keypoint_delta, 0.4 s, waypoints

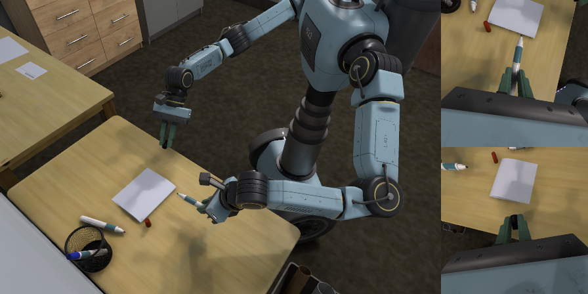R -164 731 635, -21 73 -65, -97 -7 24, 14. L -32 729 404, -53 80 26, 50 5 86, 14. Camera 802, 1 76 65, 100 -2 0

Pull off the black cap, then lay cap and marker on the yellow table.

R497534493466503512496508513 L497540485493501483511504506
